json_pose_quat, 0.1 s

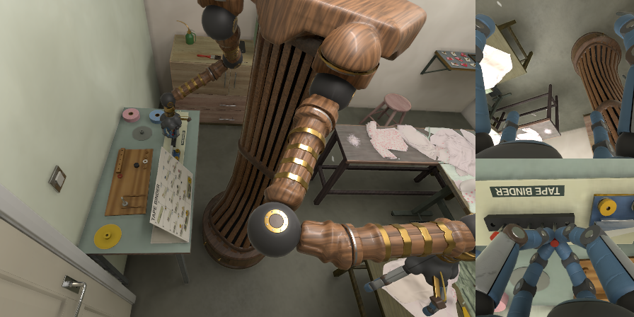R 165 -544 92, 1 -2 -100, 100 3 1, 7, tips 0 -14 178, 14 0 178, 0 13 178, -13 0 178. L 218 690 601, 0 0 -100, 94 -34 0, 195, tips 0 110 179, 110 0 179, 0 -110 179, -110 0 179. Base. Camera 734 451 1339, -48 -38 -79, -71 70 10
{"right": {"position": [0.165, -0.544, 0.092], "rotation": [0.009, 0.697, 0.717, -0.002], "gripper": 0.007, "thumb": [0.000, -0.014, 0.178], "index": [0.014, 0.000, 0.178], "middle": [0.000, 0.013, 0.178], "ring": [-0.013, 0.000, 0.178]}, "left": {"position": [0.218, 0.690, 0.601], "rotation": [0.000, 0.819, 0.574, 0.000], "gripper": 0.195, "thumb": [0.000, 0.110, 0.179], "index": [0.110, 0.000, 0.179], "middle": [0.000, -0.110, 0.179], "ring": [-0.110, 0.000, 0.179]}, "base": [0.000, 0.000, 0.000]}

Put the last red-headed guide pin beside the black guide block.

{"right": {"position": [0.164, -0.545, 0.087], "gripper": 0.000, "thumb": [0.000, -0.002, 0.171], "index": [-0.004, -0.001, 0.168], "middle": [0.001, -0.003, 0.169], "ring": [0.003, 0.001, 0.168]}}
